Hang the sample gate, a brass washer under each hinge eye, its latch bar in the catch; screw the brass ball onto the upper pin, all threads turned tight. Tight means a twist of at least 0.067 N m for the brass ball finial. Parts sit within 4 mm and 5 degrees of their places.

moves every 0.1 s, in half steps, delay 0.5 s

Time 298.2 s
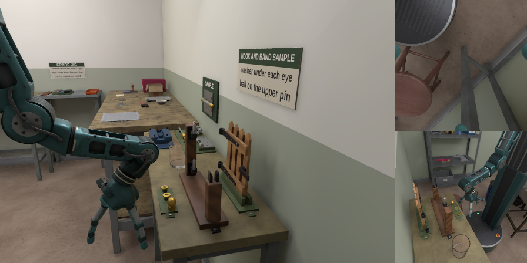C517 R444616402500600500593500536148t500416653i573542653m427542653e405532385

hold
R496494499505492495500t500506500i495497500m505497500
R491488496510482488500t500512500i490494500m510494500
R481474493514470480500t500511500i490494500m510494500
R477458492519460475500t500509500i491495500m509495500
R477442492519454473500t500506500i491495500m509495500
R483432493519450475500t500505500i491495500m509495500
R494430499518444479500t500505500i491495500m509495500
R505434507513440482500t500507500i491495500m509495500
R518442513510440488500t500508500i490495500m509495500
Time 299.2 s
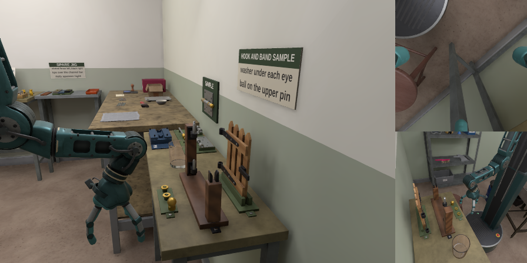C517 R441611402512599512583484554126t500428653i562536653m438536653e390534379

R527448517507438493500t500508500i490494500m510494500
R539454523503438496500t500508500i490494500m510494500
R541460530500438500500t500508500i490494500m510494500
R544466536496438501500t500508500i490494500m510494500
R547470543493438503500t500508500i489494500m511494500
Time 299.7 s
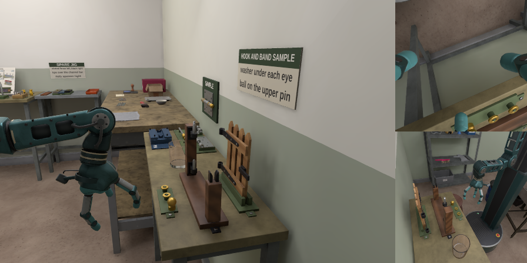C517 R440593403517592535541462583099t500438653i548528653m451528653e376533373

R550476550489438504500t500511500i489494500m511494500
R553482554487438506500t500512500i490494500m510494500
R555490555485440503500t500512500i495497500m505497500
R556496551487440502500t500513499i496498499m504498499
R553504542491440496500t500502499i497498499m503498499
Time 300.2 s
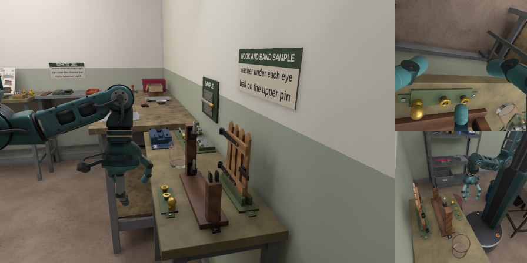C517 R450583410498592538494462592072t500449653i535520653m464521653e388534378

R551508533495438493500t500509497i486492494m514492494
R542510526500444490500t500503500i499500500m501500500
R533510520502454486500
R522510514504466487500t500502502
R515506509504476491500t500507498i492495497m509495497
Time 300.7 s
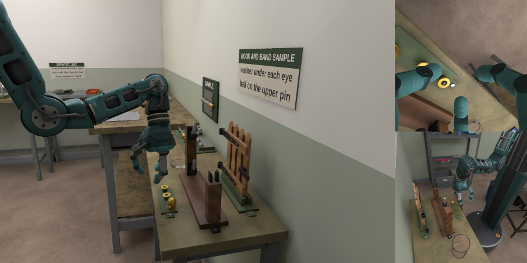C517 R464580423477595519445471578043t500467653i525514653m475514653e410530391

R508504503503486494500t500516493i480488489m520488489
R504502501t500499500i502501501m498501501
Rt500495503
Rt500491504
hold
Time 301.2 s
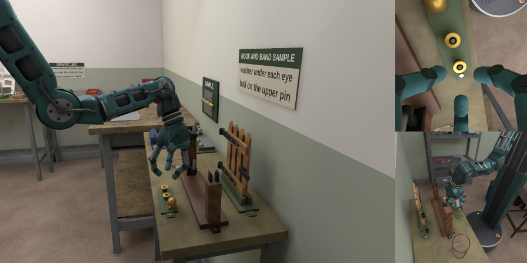C517 R473583429480598509414478545034t500473652i521512652m478512652e414527396

hold
hold
hold
R498500500
R494500499 B502500500
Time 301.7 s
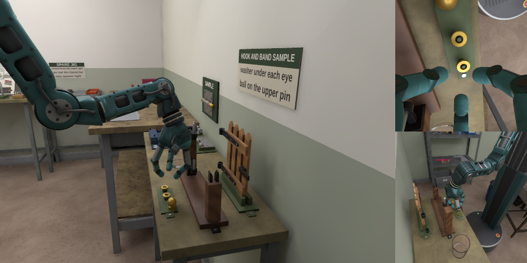C517 R474583429481598509412479543036t500473652i522513652m477513653e414527395

R491500496 B505500500
R489500496 B507500500
R487502496 B508500500
R487500494 B508500500
R487500494 B508500500
R489500496 B505500500
hold
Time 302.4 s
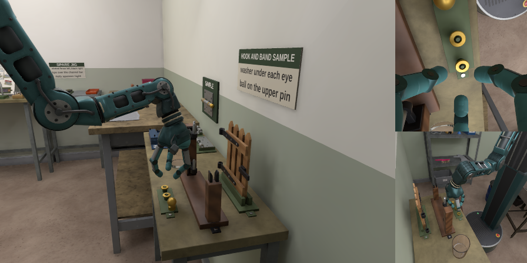C517 R473583429482598510412479543037t500473652i523513653m477513653e414528395

hold
hold
hold
hold
hold
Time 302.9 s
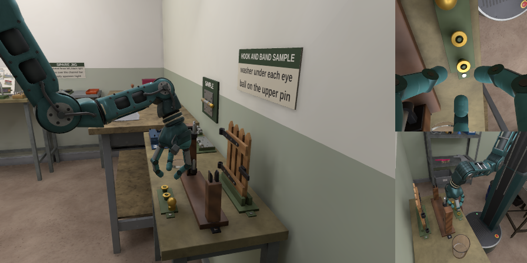C517 R474583429481598509412479543037t500473652i523513653m477513653e414529395

R500500500
hold
hold
hold
hold
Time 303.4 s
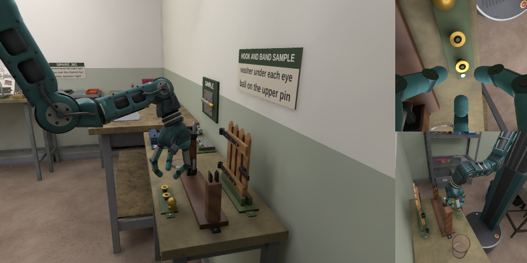C517 R473583429481598509412479543037t500473652i523513653m477513653e414529395

hold
hold
hold
hold
hold
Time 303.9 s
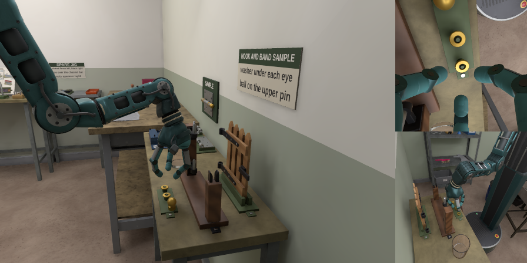C517 R473583429481598509412479543037t500473652i523513653m477513653e414529395

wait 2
R500508502
R498518502
R498528502
R497534504
R497536504
R497536504
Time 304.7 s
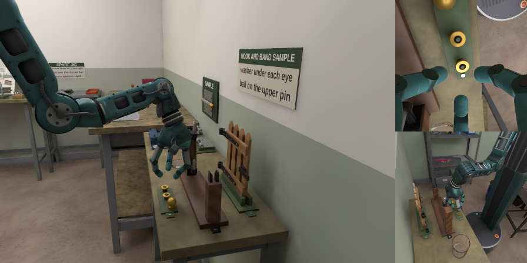C517 R473584429481598509412479543037t500473652i523513653m477513653e414529395

R498532502
R500528502
R500522500
R500514500
R500506500
